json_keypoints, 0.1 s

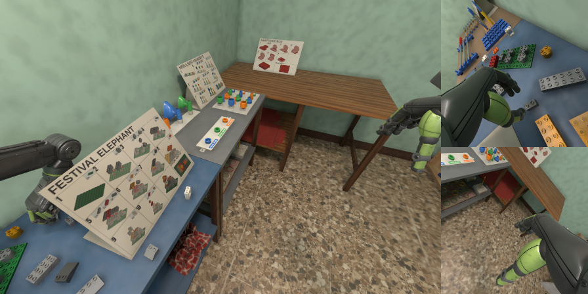R 452 -307 356, -1 0 -100, 100 1 -1, 96, tips 15 -12 123, 21 106 124, 4 106 125, -13 107 122, -28 104 102. L 316 564 80, 0 0 -100, 92 -38 0, 31, tips 15 -24 124, 24 -70 125, 7 -70 125, -10 -40 66, -21 -39 59. Base. Camera 105 15 598, 75 13 -65, 17 -99 0
{"right": {"points": [452.3, -306.7, 476.1, 393.6, -307.5, 356.4, 509.6, -306.6, 355.8], "thumb": [15.0, -12.0, 123.1], "index": [21.1, 105.7, 124.2], "middle": [4.0, 106.3, 125.3], "ring": [-12.5, 106.7, 121.6], "little": [-28.2, 104.4, 102.2]}, "left": {"points": [315.6, 564.3, 199.8, 339.5, 554.4, 79.9, 292.1, 574.1, 79.8], "thumb": [15.4, -23.8, 124.3], "index": [23.7, -69.9, 125.5], "middle": [6.5, -70.4, 125.4], "ring": [-9.8, -40.0, 66.3], "little": [-20.8, -38.9, 59.3]}, "base": [0.0, 0.0, 0.000]}

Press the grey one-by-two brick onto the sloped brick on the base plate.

{"right": {"points": [452.0, -307.1, 475.9, 393.3, -307.7, 356.3, 509.3, -306.9, 355.6]}, "left": {"points": [312.8, 566.0, 185.2, 337.8, 556.4, 65.5, 290.0, 575.5, 65.0], "thumb": [15.4, -23.5, 124.3], "index": [23.7, -69.7, 125.0], "middle": [6.5, -70.5, 125.5], "ring": [-9.8, -40.0, 66.5], "little": [-21.4, -38.7, 58.6]}, "base": [0.0, 0.0, -0.001]}
